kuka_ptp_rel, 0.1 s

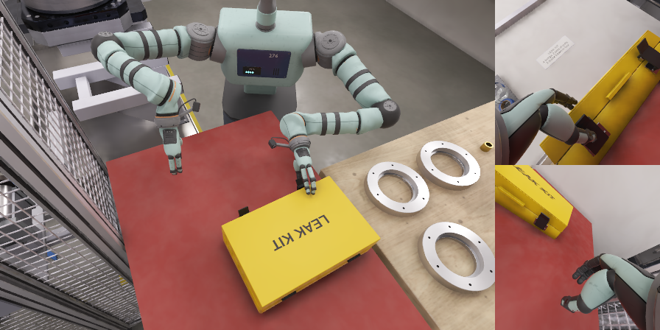R joints 96 80 -72 112 -126 78 -150, 556 -232 123, 0 0 -100, 99 14 0, 34, tips 13 16 104, 18 62 105, 4 63 105. L joints 78 51 -74 122 41 -123 139, 576 134 68, 66 15 -74, -72 -17 -68, 62, tips 16 -15 106, 18 -90 104, 3 -88 105. Torso joints 194. Base. Camera 1039 -32 792, -59 0 -81, -5 100 3

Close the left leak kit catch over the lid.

R: GRIP(34.1)
L: GRIP(35.0)
L: SET_thumb({thumb_x 0.3, thumb_y -5.6, thumb_z -1.8})
L: SET_middle({middle_x 0.0, middle_y 3.3, middle_z 0.0})
